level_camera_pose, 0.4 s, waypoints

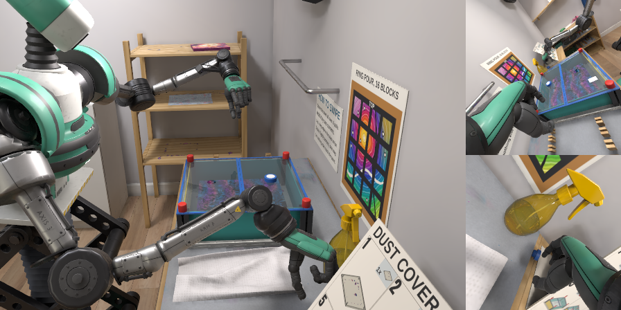R 156 543 597, 8 94 -35, 100 -8 1, 29, tips 15 17 124, 15 77 126, 6 44 74, -10 40 66, -21 39 60. L 4 376 1250, 10 96 -28, -28 29 91, 29, tips 15 -17 125, 15 -77 125, 7 -44 74, -10 -40 66, -21 -39 59. Base. Camera 613, -1 39 92, 100 2 0
R539636399508594465600492501029t500500500i500500500m500500500r500500500l500500500 L501594562510596472472529591029t500500500i500500500m500500500r500500500l500500500 B500500500

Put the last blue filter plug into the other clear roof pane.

R551640395486596474599512491029 Ll501500500
